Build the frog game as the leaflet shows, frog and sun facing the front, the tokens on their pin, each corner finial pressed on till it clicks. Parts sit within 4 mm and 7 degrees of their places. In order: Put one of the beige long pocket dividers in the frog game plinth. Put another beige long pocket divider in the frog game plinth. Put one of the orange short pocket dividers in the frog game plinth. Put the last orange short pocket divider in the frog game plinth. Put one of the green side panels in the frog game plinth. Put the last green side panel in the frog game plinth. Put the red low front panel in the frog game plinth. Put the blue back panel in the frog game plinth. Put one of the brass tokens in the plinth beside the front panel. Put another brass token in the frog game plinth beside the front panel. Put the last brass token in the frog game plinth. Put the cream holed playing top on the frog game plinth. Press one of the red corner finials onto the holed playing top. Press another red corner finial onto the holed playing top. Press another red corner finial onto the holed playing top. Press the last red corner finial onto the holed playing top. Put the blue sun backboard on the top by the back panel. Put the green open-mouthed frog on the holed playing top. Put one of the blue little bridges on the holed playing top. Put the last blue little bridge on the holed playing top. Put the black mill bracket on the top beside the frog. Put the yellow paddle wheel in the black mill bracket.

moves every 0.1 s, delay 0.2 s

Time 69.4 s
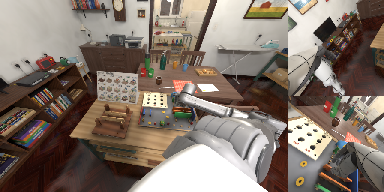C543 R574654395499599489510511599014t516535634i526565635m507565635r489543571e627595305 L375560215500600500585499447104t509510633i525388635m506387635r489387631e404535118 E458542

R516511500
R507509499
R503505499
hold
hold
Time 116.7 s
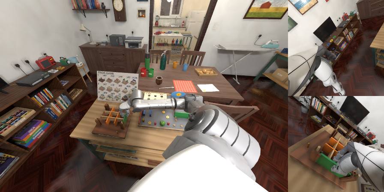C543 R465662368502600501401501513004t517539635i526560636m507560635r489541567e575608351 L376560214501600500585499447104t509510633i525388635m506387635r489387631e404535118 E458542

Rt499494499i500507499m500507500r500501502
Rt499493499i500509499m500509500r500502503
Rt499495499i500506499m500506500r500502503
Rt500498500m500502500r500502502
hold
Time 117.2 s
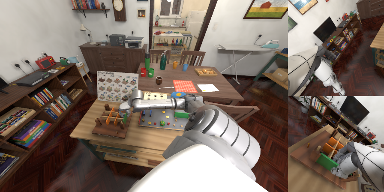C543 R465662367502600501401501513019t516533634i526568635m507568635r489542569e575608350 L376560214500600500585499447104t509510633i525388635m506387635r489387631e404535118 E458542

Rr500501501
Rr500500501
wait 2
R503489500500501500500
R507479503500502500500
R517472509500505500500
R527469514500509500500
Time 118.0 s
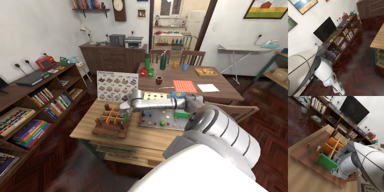C543 R465660367501600501401501513021t516532634i526569635m507569635r489543571e576607351 L376560214501600500585499447104t509510633i525388635m506387635r489387631e404535118 E458542

R539471520500513500500
R548477523500515500500
R553483523500517500500
R555486522500519500500e540478481
R556490519500521500500
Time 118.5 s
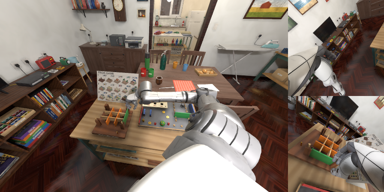C543 R481646376501600501405501532021t516532634i526569635m507569635r489543571e591595350 L376560214501600500585499447104t509510633i525388635m506387635r489387631e404535118 E458542

R557494517500522500500
R558497514500523500500
R560498511500524499500
R560500507500525499500
R561503504500525499500
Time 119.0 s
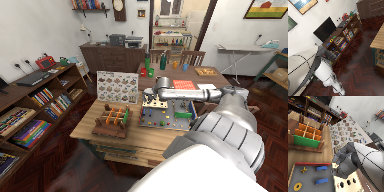C543 R511640387500600500425500566021t516532634i526569635m507569635r489543571e612583337 L376560214501600500585499447104t509510633i525388635m506387635r489387631e404535118 E458542

R561505500500525499500
R561506496500525499500
R560508492501525499500
R560510489501524499500
R558512485500522499500
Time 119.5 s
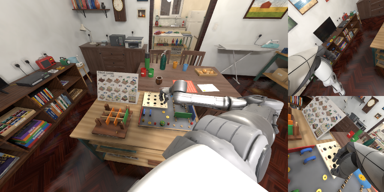C543 R543642389499600499462500593021t516532634i526569635m507569635r489543571e627583316 L375560215501600500585499447104t509510633i525388635m506387635r489387631e404535118 E458542

R556514482500520499500
R549516481500517498500
R543517481500513498500
R533517484500509499500
R524517488500506499500
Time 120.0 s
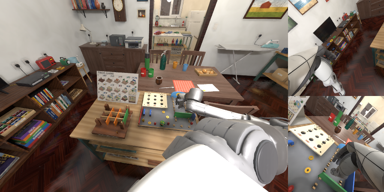C543 R573648383499600500500500600021t516532634i526569635m507569635r489543571e634590292 L375560215500600500585499447104t509510633i525388635m506387635r489387631e403535119 E458542

R514515493
R506511496500501500500
R502506498
hold
hold
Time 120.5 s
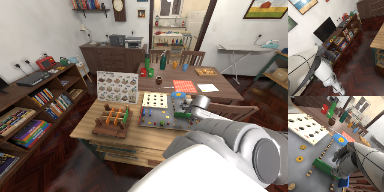C543 R584656377500600500510500600021t516532634i526569635m507569635r489543571e634594280 L375560215500600500585499447104t509510633i525388635m506387635r489387631e403535119 E458542

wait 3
R500500500
hold
hold
R500499500
hold
R500500500
R500505500e499501500
R499510499e497505499
R499512499501500500500e496508498
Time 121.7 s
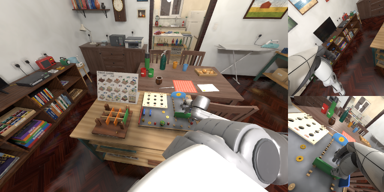C543 R584657377500600500510500600021t516532634i526569635m507569635r489543571e634595280 L375560215500600500585500447104t509510633i525388635m506387635r489387631e404535119 E458542

R500512499
R501511499
R500510499
R500507500
R500504500
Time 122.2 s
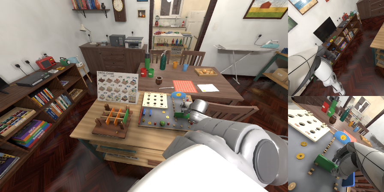C543 R584664377500600501510499599021t516532634i526569635m507569635r489543571e632599279 L375560215500600500585499447104t509510633i525388635m506387635r489387631e404535119 E458542

hold
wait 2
Rt501504500i500498501m500498501
Rt501505500i500496500m500496500
R501500500t501505500i500495500m500495500
Rt501504500i500494500m500495500
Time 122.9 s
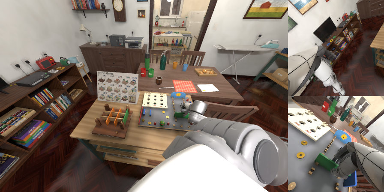C543 R584665377500600501510499600020t516533634i526569635m507568635r489543571e631600279 L375560215500600500585499447104t509510633i525388635m506387635r489387631e404535119 E458542

Rt501504500m500495500
Rt501504500i500495500m500495500
Rt501504500i500494500m500495500
Rt500499500i500494500m500499500
Rt500503499i499498499m500499499
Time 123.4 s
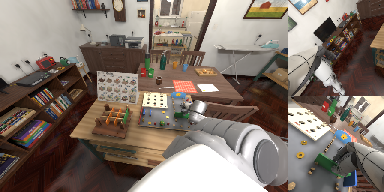C543 R584665377500600501510499599005t517540634i526561636m507561635r489543571e631600279 L375560215500600500585499447104t509510633i525388635m506387635r489387631e404535119 E458542

Rt501510497i499497498m499497498r500500498
Rt502517494i498496497m499494497r500500497
Rt502515494i498494497r500500497
Rt501514495i498493497m500493497r500500497
Rt501513496r500500497
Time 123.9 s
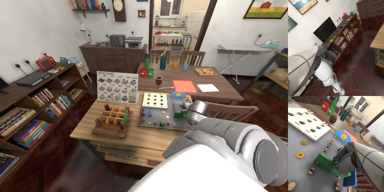C543 R584665377500600501510499599002t517541634i526559636m507559635r489543570e631600279 L375560215500600500585499447104t509510633i525388635m506387635r489387631e404535118 E458542

Rt501513496r500500497
Rt501514496r500501497
Rt501514495r500501497
Rr499498501
Rr499499501
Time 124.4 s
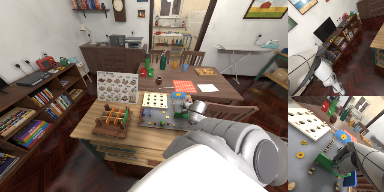C543 R584665377500600501510499600001t517542634i525559635m507559635r489544565e631600279 L375560215500600500585499447104t509510633i525388635m506387635r489387631e404535119 E458542

Rr500499502
Rr500499501
hold
Rr500499501
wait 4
R500496500
R500492500
R500486499
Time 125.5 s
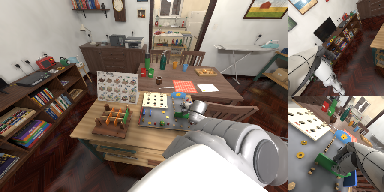C543 R584665377500600501510499600001t517542634i525559635m507559635r489541566e631600279 L375560215500600500585499447104t509510633i525388635m506387635r489387631e404535119 E458542

R500483499
R500486500
R500490500
hold
hold
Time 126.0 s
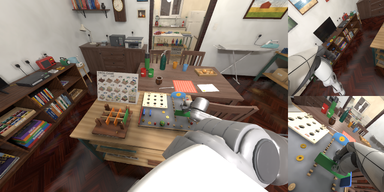C543 R584659377500600501510499599001t517542634i525559635m507559635r489541566e633596280 L375560215500600500585500447104t509510633i525388635m506387635r489387631e404535119 E458542

hold
R497490502
R492481504500499500500
R481477509500496500500
R469477515500493500500e501488532
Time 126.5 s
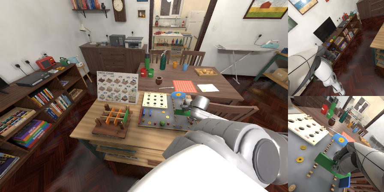C543 R584656378500600501510499599001t517542634i525559635m507559635r489541566e633595281 L375560215500600500585500447104t509510633i525388635m506387635r489387631e404535119 E458542

R459478519500491500500e497488542
R452480520500489501500
R449482520500487501500
R448484519500486501500
R447486517500485501500
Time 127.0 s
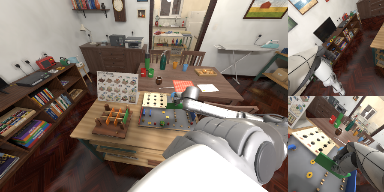C543 R563644387499600501494499600001t517542634i525559635m507559635r489541566e632590298 L375560215500600500585500447104t509510633i525388635m506387635r489387631e404535118 E458542

R446488515500484501500
R445489513500484501500
R444490511500483501500
R444491508500482502500
R443492506500482502500
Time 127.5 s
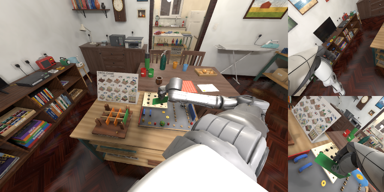C543 R533638395499600500465499594001t517542634i525559635m507559635r489541566e621587324 L375560215500600500585500447104t509510633i525388635m506387635r489387631e404535118 E458542

R442493504500482502500
R442493503500481502500
R443494500500481502500
R442495498500481502500
R442496496499482502500
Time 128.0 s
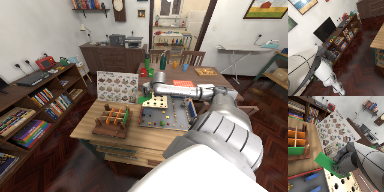C543 R502634397498600500436499577001t517542634i525559635m507559635r489541566e603588343 L376560215500600500585500447104t509510633i525388635m506387635r489387631e404535118 E458542

R441497493499482502500
R441497491500482502500
R442498489500483502500
R442499487500484502500
R442500485499484502500
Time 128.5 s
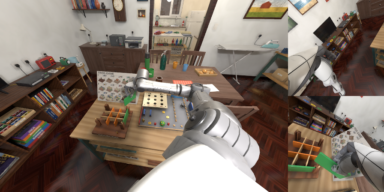C543 R470633394498600498414499551001t517542634i525559635m507559635r489541566e580593356 L376560214500600500585499447104t509510633i525388635m506387635r489387631e404535118 E458542

R444501483499485502500
R446501482500487501500
R450502482500489501500
R455503482500490501500
R461504483500492501500
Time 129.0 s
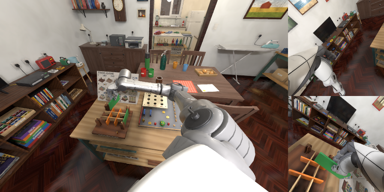C543 R440634386498600496403499526001t517542634i525559635m507559635r489541566e553597363 L376560214500600500585499447104t509510633i525388635m506387635r489387631e405535118 E458542

R466505485500493501500
R472506487500494502500
R476506488500496501500
R482506491500498501500
R488507493
